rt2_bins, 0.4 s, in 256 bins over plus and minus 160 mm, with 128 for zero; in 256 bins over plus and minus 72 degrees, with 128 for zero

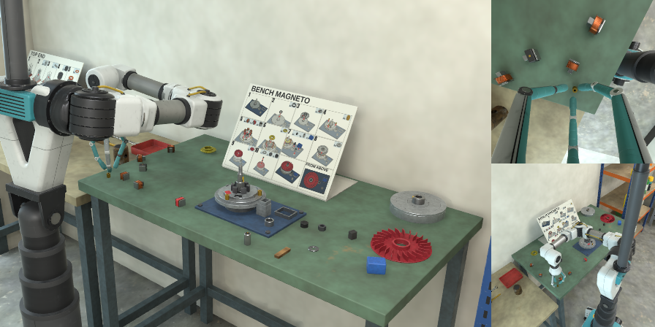R 376 98 37, 0 -1 -100, -95 31 0, 25, tips 0 -19 199, 16 9 200, -16 9 200. Base. Camera -921 -1222 791, 79 49 -38, 53 -85 1

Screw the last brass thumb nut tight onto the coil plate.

0 127 128 127 128 128 128 219 128 128 128 128 128 128 128 128 128 128 128 128
